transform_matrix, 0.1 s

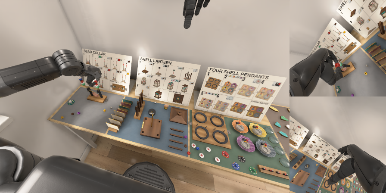R 437 0 579, 0 0 -100, 100 0 0, 96, tips 15 -12 123, 21 106 124, 4 106 125, -13 107 122, -28 104 102. L 431 405 249, 0 23 -97, -100 3 1, 4, tips 18 -33 106, 18 -60 108, 6 -44 68, -10 -41 60, -21 -40 55. Base. Head 15 49. Camera 71 22 656, 63 17 -76, 25 -97 0
right matrix: 0.000 1.000 -0.003 0.437 1.000 0.000 -0.003 0.000 -0.003 -0.003 -1.000 0.579; gripper: 0.096; thumb: 0.015 -0.012 0.123; index: 0.021 0.106 0.124; middle: 0.004 0.106 0.125; ring: -0.013 0.107 0.122; little: -0.028 0.104 0.102
left matrix: -0.030 -1.000 -0.002 0.431 -0.972 0.029 0.233 0.405 -0.233 0.009 -0.972 0.249; gripper: 0.004; thumb: 0.018 -0.033 0.106; index: 0.018 -0.060 0.108; middle: 0.006 -0.044 0.068; ring: -0.010 -0.041 0.060; little: -0.021 -0.040 0.055
base: 0.000 0.000 0.000
head: 0.258 0.856

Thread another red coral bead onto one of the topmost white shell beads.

left matrix: 0.118 -0.992 -0.033 0.447 -0.963 -0.122 0.240 0.459 -0.243 0.003 -0.970 0.258; gripper: 0.002; thumb: 0.018 -0.035 0.105; index: 0.019 -0.058 0.107; middle: 0.006 -0.044 0.067
head: 0.257 0.855
